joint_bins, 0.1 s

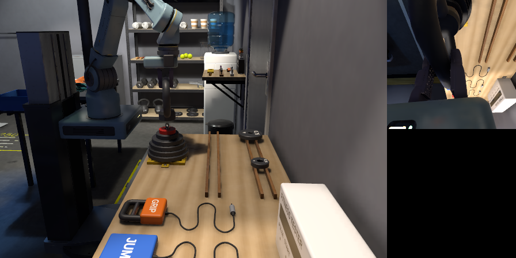R joints 35 23 -12 98 -13 69 13, 414 -340 254, 0 0 -100, 99 16 0, 22. Torso joints 511. Base. Camera 560 -1329 424, -7 95 -31, 100 7 -1

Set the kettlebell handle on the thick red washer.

128 128 128 127 128 128 128 0 128 128 128 128
